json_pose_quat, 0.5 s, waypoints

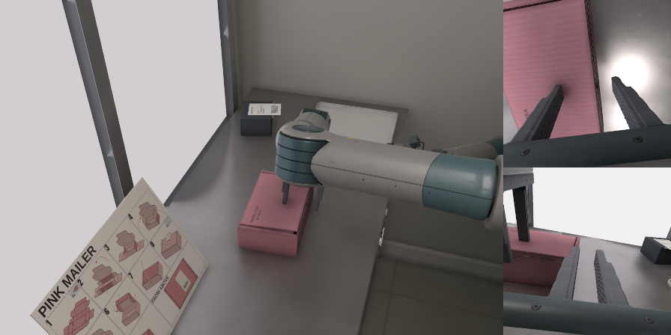R 516 -236 138, 99 10 -11, 10 -99 0, 24. L 592 -76 95, 10 1 -100, -99 -11 -10, 75. Base. Camera 304 962 1051, 30 -73 -61, -93 -35 -4
{"right": {"position": [0.516, -0.236, 0.138], "rotation": [0.034, -0.743, -0.040, -0.668], "gripper": 0.024}, "left": {"position": [0.592, -0.076, 0.095], "rotation": [0.038, -0.743, 0.668, -0.033], "gripper": 0.075}, "base": [0.000, 0.000, 0.000]}

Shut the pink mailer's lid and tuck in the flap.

{"left": {"position": [0.591, -0.076, 0.085], "rotation": [0.035, -0.743, 0.668, -0.029]}}
